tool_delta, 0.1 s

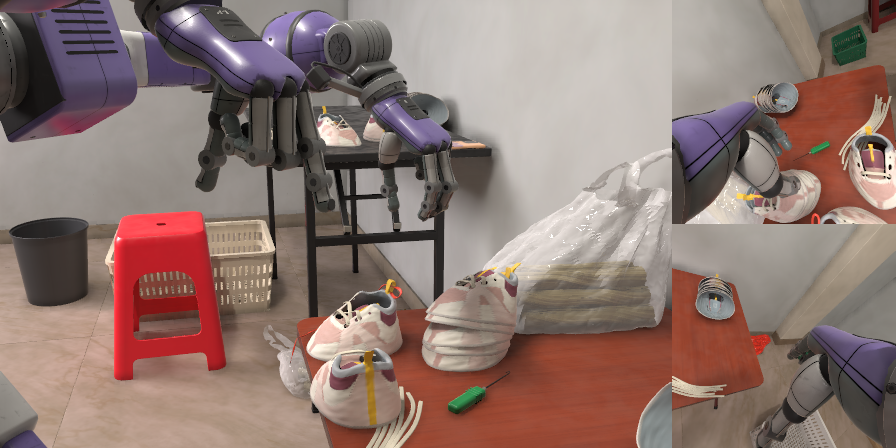R -58 115 486, 0 100 0, 84 0 -55, 72, tips 15 -12 123, 16 105 124, 6 43 75, -10 40 66. L 97 213 797, -1 100 1, -76 -1 65, 37, tips 15 -20 124, 24 -71 126, 6 -72 125, -10 -40 66. Camera 444, 0 29 96, 100 0 0

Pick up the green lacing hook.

R500500500500500500500t500500500i500500500m500500500r500500500 L505462540501499503493t500493499i500504499m500504499r500500499
